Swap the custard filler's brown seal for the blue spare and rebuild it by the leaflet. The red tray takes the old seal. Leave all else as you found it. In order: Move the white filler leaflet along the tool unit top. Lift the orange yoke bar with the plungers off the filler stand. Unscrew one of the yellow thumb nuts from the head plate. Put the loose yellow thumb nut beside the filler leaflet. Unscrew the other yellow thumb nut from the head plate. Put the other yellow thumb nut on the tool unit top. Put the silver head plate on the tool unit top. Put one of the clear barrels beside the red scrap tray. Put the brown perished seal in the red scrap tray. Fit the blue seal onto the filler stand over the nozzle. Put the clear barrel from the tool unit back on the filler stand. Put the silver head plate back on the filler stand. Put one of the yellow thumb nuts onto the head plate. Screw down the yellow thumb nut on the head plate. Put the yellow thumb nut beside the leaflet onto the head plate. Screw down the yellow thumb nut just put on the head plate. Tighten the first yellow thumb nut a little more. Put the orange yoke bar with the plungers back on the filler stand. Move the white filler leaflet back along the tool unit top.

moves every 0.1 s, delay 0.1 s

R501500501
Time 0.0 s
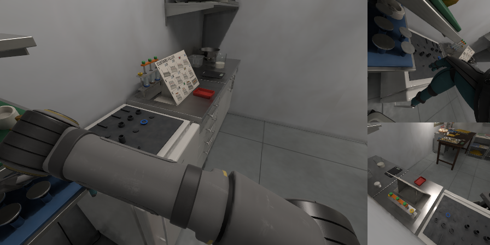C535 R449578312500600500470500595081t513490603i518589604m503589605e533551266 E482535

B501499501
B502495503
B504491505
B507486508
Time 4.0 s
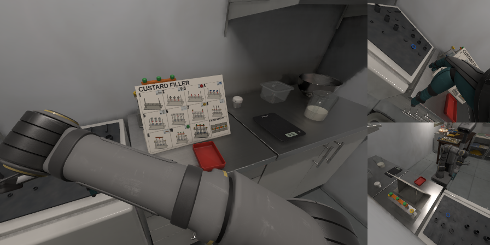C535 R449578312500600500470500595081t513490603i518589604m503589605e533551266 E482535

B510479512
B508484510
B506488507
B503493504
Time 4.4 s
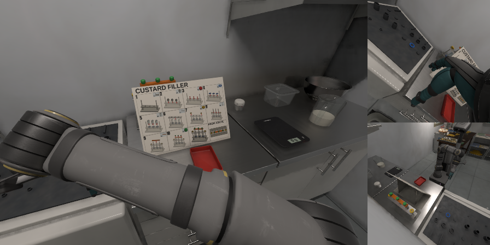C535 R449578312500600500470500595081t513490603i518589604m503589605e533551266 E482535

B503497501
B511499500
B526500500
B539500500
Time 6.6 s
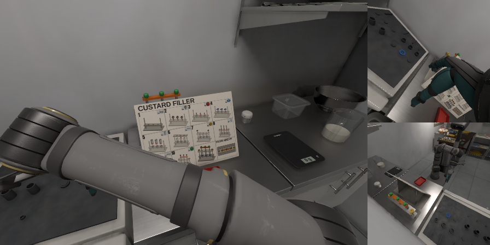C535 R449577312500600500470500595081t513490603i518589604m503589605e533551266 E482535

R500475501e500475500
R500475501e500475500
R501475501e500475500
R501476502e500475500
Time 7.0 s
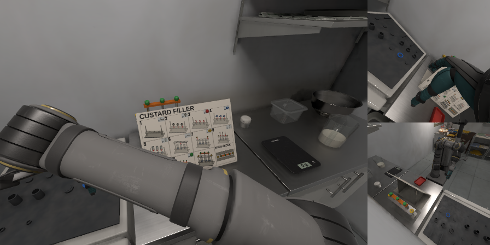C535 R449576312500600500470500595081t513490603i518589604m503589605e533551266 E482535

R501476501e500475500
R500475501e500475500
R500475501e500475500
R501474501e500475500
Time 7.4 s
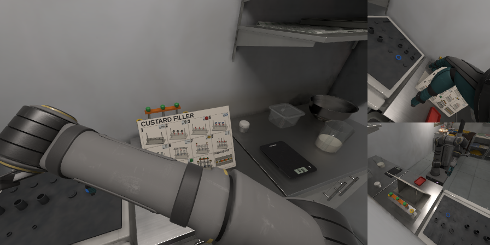C535 R449577312500600500470500595081t513490603i518589604m503589605e533551266 E482535

R501475501e500475500
R501475501e500475500
R501475502e500475500
R501475502e500475500
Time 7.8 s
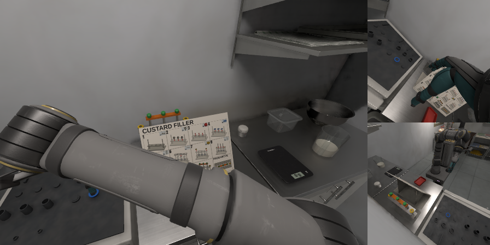C535 R449577312500600500470500595081t513490603i518589604m503589605e533551266 E482535

R501477501e500475500
R500481501e501475499
R500487501e501482499
hold
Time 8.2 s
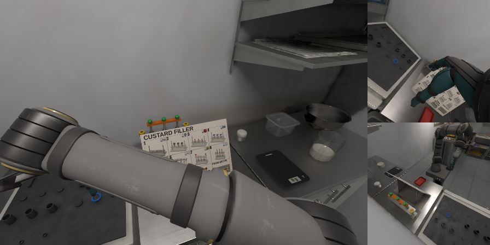C535 R449578312500600500470500595081t513490603i518589604m503589605e533552266 E482535

hold
hold
E500503
E498519
E496544
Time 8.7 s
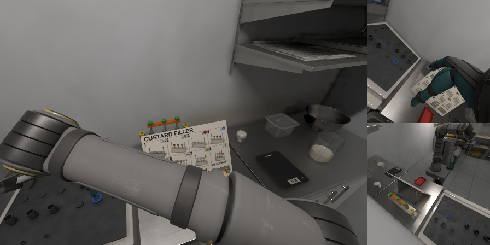C535 R449578312500600500470500595081t513490603i518589604m503589605e533551266 E482536

E495562
E495561
hold
hold
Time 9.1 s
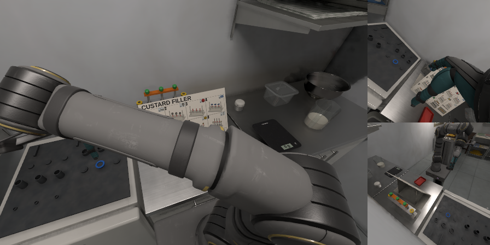C547 R448574313500600500468500595081t513490603i518589604m503589605e532547269 E481548

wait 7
Ri501500500m501500500
Ri502500500
Rm502500500
hold
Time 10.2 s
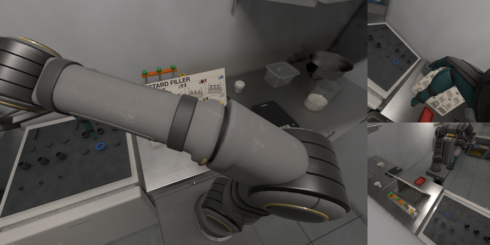C551 R448573314500600500468500595081t513490603i519589604m504589605e532546270 E481552

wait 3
R506502510499500500500t500503501i500494501m500496500
R512504521497500499500t500509501i500488501m500491500
R519507535496500499500t500511501i500486501m500488500
R523510545495500498500t500512500i500488500m500488500
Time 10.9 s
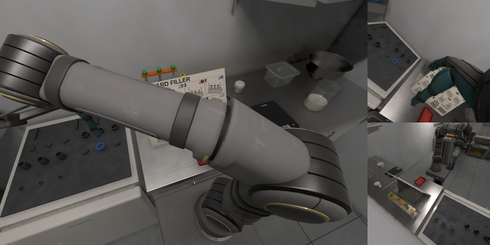C551 R450574318501600498468502595074t513495605i520580606m505584605e533546270 E481552

R527512551494500498500t500511500i500489500m500488500
R529513554494500498500t500511500i500489500m500488500
R529513554494500498500t500511500i500496500m500489500
R529513555494500498500t500505500i500496500m500495500
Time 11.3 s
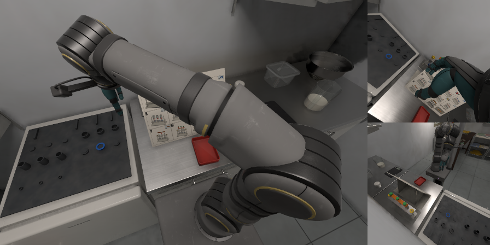C551 R460578336503600491468510594046t513509605i520566606m505569605e532545272 E481552

R529513555494501498500t500504500m500497500
R530513555494501498500m500498500
R530513554494500498500t501514498i500492499m500492498
R529513554494500498500t500502500i500498500m500499500
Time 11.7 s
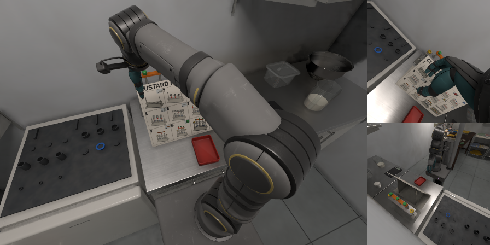C551 R471583355506598482469519593037t513514605i520564606m505564605e525546280 E481552

R529513555494500497500i500501500
R529513555494500497500
R530513555494500498500
R530514554494501498500m500501500
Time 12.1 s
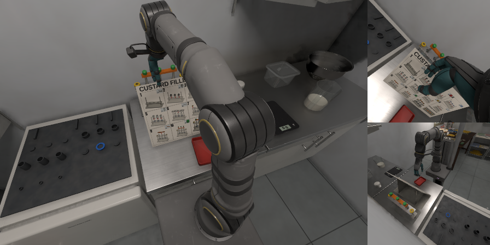C551 R480587372509596475469526591034t513516605i520563605m505563605e519548290 E481552

R529514554494501498500
R528513552494500498500
R523511543495500499500
R518508533497500499500
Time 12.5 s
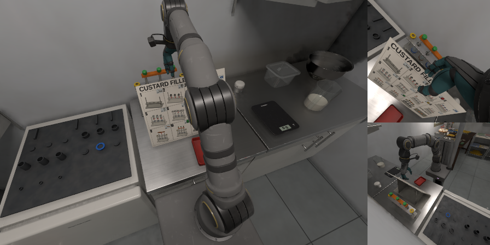C551 R492593393511593466471536589035t513516605i520563605m505564605e514562315 E481552

R514505526498500499500
R512504520498500499500
R509505513
hold
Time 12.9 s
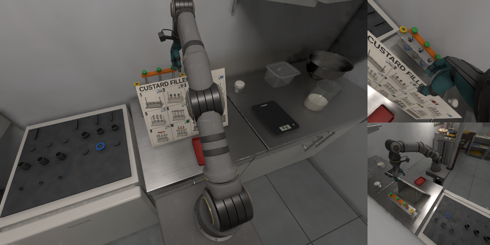C551 R497595402512592463471539587035t513516605i520563605m505564605e516577330 E481552

hold
hold
hold
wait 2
Re501505504
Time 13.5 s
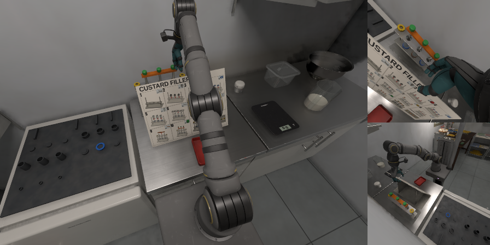C551 R498596403512592463471539587035t513516605i520563605m505564605e517578330 E481552

R501499500
hold
hold
R501500500
hold
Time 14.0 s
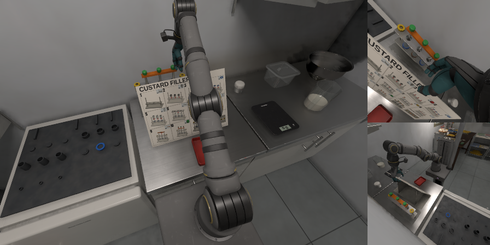C551 R498596403512592463471539587035t513516605i520563605m505564605e517580331 E481552

hold
R503508502e498484490
R506517503499500500500e497476484
R508524500499500499500
R507527497
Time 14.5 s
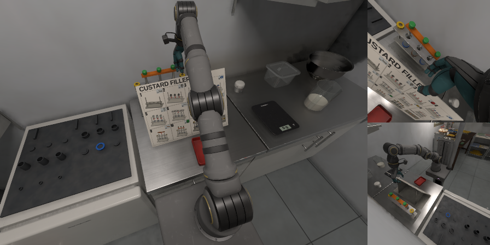C551 R499601403512591462471540587035t513516605i520563605m505564605e516573327 E481552

R506525494
R504521492500500500500
R503512494
hold
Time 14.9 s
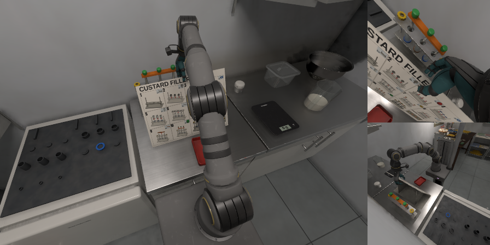C551 R501609401513591461472541587035t513516605i520563605m505564605e515566321 E481552

R501501500
Rt500503500i500497500m500497500
Rt500505500i500495500m500495500
Rt500505500i500495500m500495500
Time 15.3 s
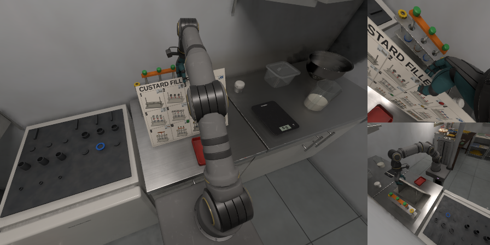C551 R501609401513591461472541587031t513518605i520561605m505561605e515566320 E481552

R500499500t500505500i500495500m500495500
Rt500504500i500494500m500495500
Rt500504500i500494500m500495500
Rt500504500i500494500m500495500
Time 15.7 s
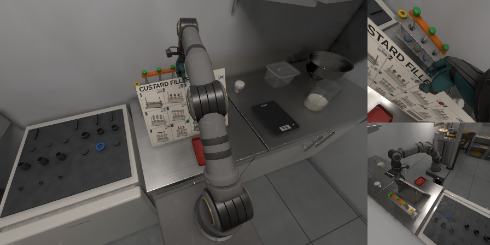C551 R501609401513591461472541587021t513522605i520555606m505556605e515566320 E481552

Rt500504500i500494500m500495500
Rt500505500i500494500m500495500
Rt500505500i500494500m500495500
Rt500505500i500494500m500495500
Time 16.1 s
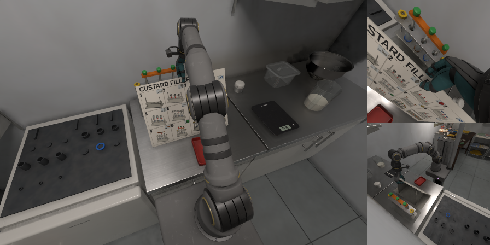C551 R501609401513591461472541587010t513527605i520548606m505550605e515566320 E481552

Rt500505500i500494500m500495500
Rt500505500m500495500
Rt500506500i500498499m500495500
Rt500508497i499494498m500497498
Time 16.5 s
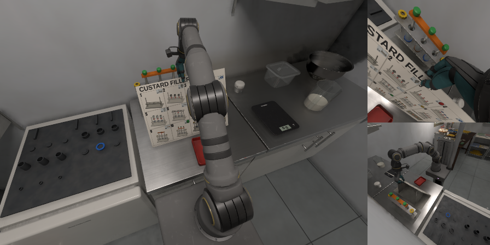C551 R501609401513591461472541587000t513531605i520544606m505545606e515566320 E481552

Rt502523489i496488495m499491494
Rt505535479i494482491m498485490
Rt506537476i494480489m498484489
Rt506537476i495479488m498484489
Rt506536477i493479489m498483489
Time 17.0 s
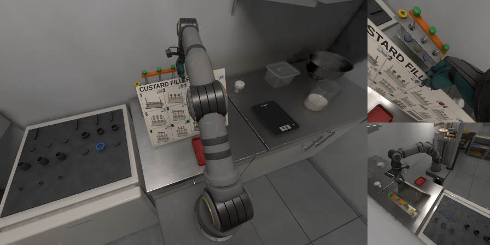C551 R501609401513591461472541587000t513534604i520543606m505543605e515566320 E481552

hold
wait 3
R503495493
R506490485
R508479479
